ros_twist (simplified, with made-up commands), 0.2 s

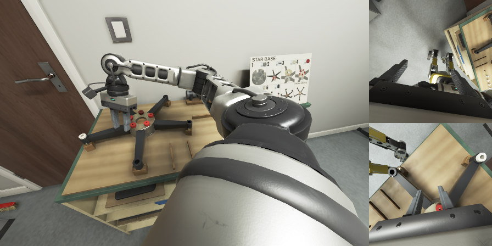R 454 -246 132, -5 32 -95, 98 18 1, 38. L 295 235 485, 0 0 -100, 0 -100 0, 110. Base. Head -60 42. Camera 82 -73 450, 37 -64 -67, -87 -50 0

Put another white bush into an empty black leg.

right_twist: {linear: {x: -0.227, y: -0.140, z: 0.008}, angular: {x: -0.02, y: -0.01, z: 0.37}}
right_gripper: {position: 0.038}
left_twist: {linear: {x: 0.000, y: 0.000, z: 0.000}, angular: {x: 0.00, y: 0.00, z: 0.00}}
left_gripper: {position: 0.110}
cmd_vel: {linear: {x: 0.000, y: 0.000}, angular: {z: 0.00}}
head: {pan: 0.00, tilt: 0.00}
